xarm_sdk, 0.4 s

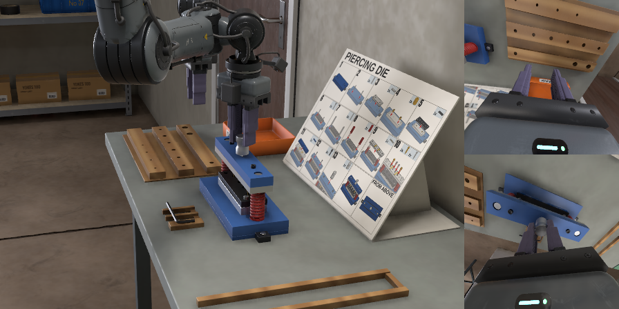R 337 8 156, 0 0 -100, 52 -85 0, 23. L 323 312 154, 0 0 -100, 0 100 0, 41. Base. Camera -65 -1207 605, 28 89 -35, 96 -29 1
right.set_servo_cartesian([337.0, 7.8, 155.8, 179.9, 0.1, 31.3])
right.set_gripper_position(212)
left.set_servo_cartesian([323.3, 312.0, 154.0, -180.0, 0.0, 179.8])
left.set_gripper_position(369)
base.move(0.0, 0.0, 0.0)

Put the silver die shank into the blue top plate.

right.set_servo_cartesian([336.8, 8.7, 155.5, 180.1, 0.1, 21.6])
right.set_gripper_position(321)
left.set_servo_cartesian([323.1, 312.5, 154.3, -180.0, 0.0, 179.8])
base.move(-0.1, 0.0, 0.0)
